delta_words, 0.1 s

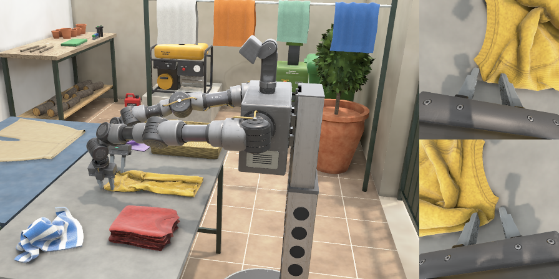R -414 902 1872, -6 94 -32, -99 0 17, 38. L -428 903 1714, 5 96 29, 98 0 -18, 39. Base. Camera 923, 1 37 93, 100 -1 0

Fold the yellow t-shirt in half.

R down 1 L down 1 B500500500
